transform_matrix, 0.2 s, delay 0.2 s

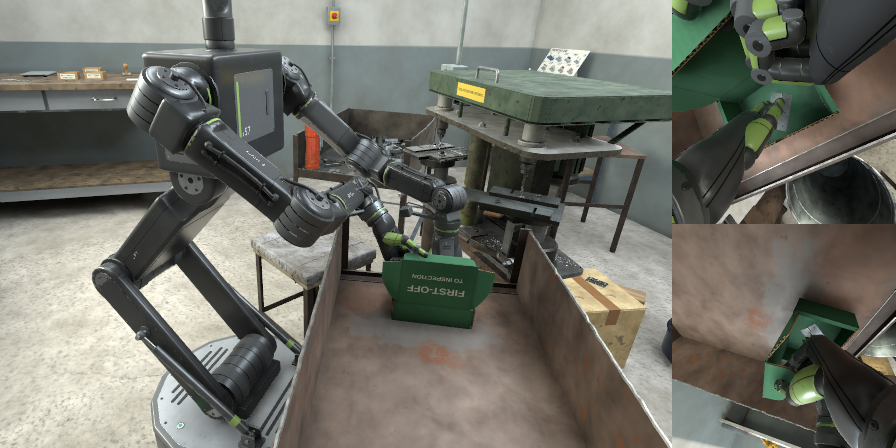R 489 32 776, 96 -27 -2, -2 2 -100, 0, tips 14 37 123, 17 48 124, 6 45 62, -10 43 56, -22 42 51. L 508 169 659, -14 51 -85, -28 80 53, 30, tips 55 -104 75, 26 -143 97, 4 -153 102, -17 -145 98, -40 -123 85. Base. Camera 597 -857 1253, -31 86 -41, 94 34 2
right matrix: -0.274 -0.016 0.962 0.489 -0.961 0.023 -0.274 0.032 -0.018 -1.000 -0.021 0.776; gripper: 0.000; thumb: 0.014 0.037 0.123; index: 0.017 0.048 0.124; middle: 0.006 0.045 0.062; ring: -0.010 0.043 0.056; little: -0.022 0.042 0.051
left matrix: -0.950 -0.278 -0.144 0.508 -0.312 0.803 0.507 0.169 -0.026 0.527 -0.850 0.659; gripper: 0.030; thumb: 0.055 -0.104 0.075; index: 0.026 -0.143 0.097; middle: 0.004 -0.153 0.102; ring: -0.017 -0.145 0.098; little: -0.040 -0.123 0.085
base: 0.000 0.000 0.000

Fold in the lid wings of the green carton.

right matrix: -0.276 -0.062 0.959 0.485 -0.928 0.275 -0.250 0.054 -0.248 -0.960 -0.133 0.786; thumb: 0.021 0.076 0.101; index: 0.026 0.012 0.098; middle: 0.006 0.045 0.063; little: -0.021 0.041 0.052
left matrix: -0.948 -0.273 -0.164 0.505 -0.318 0.781 0.538 0.172 -0.019 0.562 -0.827 0.655; gripper: 0.028; middle: 0.002 -0.149 0.107; ring: -0.017 -0.145 0.097
